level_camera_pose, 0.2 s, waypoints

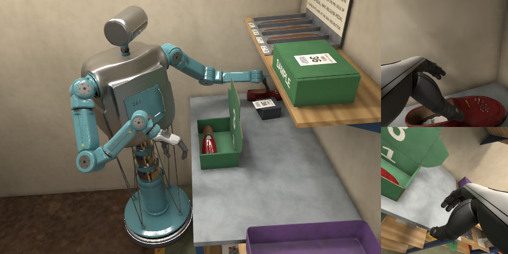R -134 857 962, 10 99 -3, 97 -11 -23, 51, tips 15 13 124, 21 80 125, 4 80 125. L 390 947 1682, 47 84 27, 17 21 -96, 89, tips 15 6 124, 21 -99 126, 4 -99 125. Base. Camera 1901, -5 60 80, 100 8 0
R467714491510599497597489477051t500500500i500500500m500500500 L597737670547584527517521404089t500500500i500500500m500500500 B500500500

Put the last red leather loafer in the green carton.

R467715491510599497597489477051i500500499 L597741669548584527518521404083t500494500i500504500m500505500 B500501500
